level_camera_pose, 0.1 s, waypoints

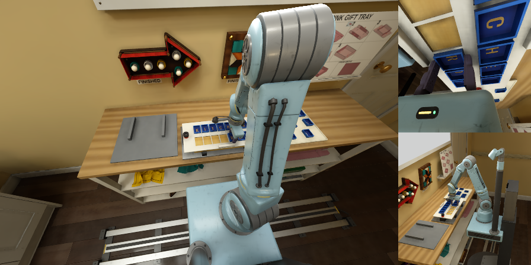R 166 547 410, 0 100 2, -13 -2 99, 49. Base. Camera 614, 0 80 60, 100 0 0
R542637352500600502487498599049 B500500500

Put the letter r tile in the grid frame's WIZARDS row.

R542637353500600502487498599046
